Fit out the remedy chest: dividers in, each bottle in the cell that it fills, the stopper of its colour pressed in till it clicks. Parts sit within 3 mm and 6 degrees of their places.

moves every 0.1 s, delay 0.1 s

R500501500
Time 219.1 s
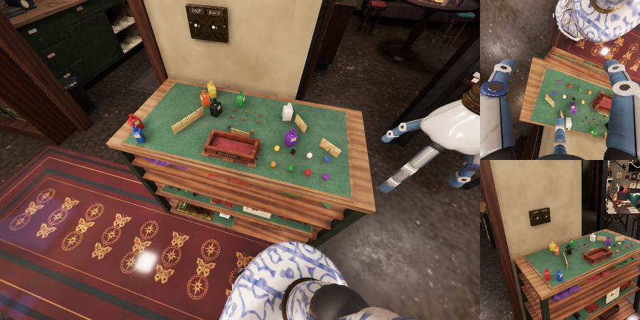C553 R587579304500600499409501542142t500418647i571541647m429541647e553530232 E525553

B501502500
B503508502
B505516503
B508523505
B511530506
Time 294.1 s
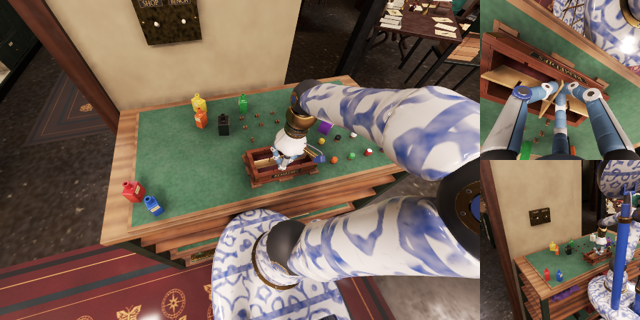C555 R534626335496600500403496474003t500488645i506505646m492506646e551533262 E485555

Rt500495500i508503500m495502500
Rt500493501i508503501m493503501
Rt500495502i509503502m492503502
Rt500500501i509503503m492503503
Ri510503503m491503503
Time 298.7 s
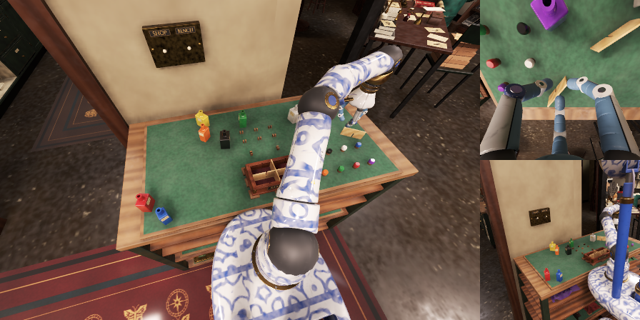C555 R613636396500600499529501596028t500478647i519511647m481511647e547577345 E485555

R517512514
R509515508
R503511505
hold
hold
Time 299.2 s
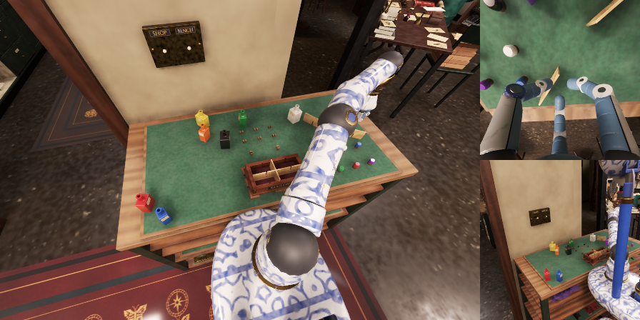C555 R620643401500600499534501594028t500478647i519511647m481511647e564590343 E485555

hold
hold
hold
R501505497
R502509493
R502511493
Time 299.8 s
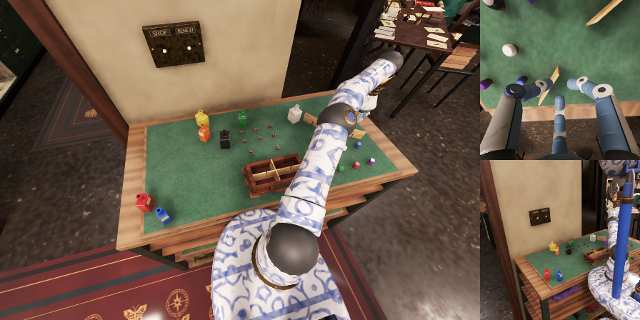C555 R620643401500600499533500594028t500478647i519511647m481511647e563589344 E485555

R501511496
R500512498500501500500
R500511500
R500507500
hold
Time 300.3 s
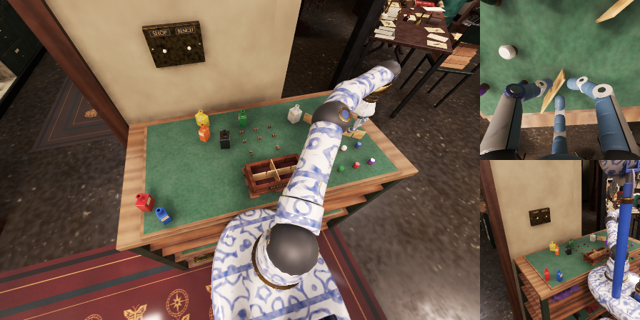C555 R621649399500600500534500594028t500478647i519511647m481511647e560589345 E485555

hold
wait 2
Rt500505500i496498500m505497500
hold
Rt500505500i496498500
Rt500505500i496497500m505497500
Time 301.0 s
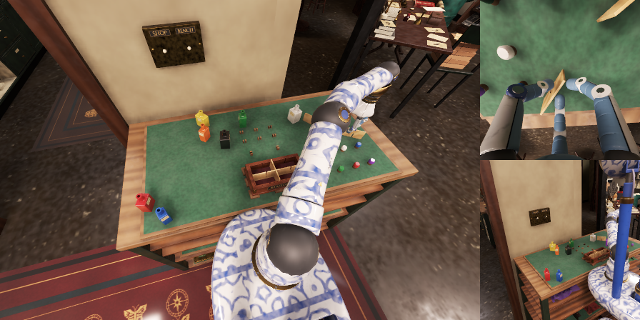C555 R621649399500600500534500594021t500482647i517510647m484509647e560589345 E485555

Rt500505500i496497500m505497500
Rt500505500i496497500m505497500
Rt500505500i495498500m505497500
Rt500505500i495498500m506497500
Rt500500499i495497499m501499499
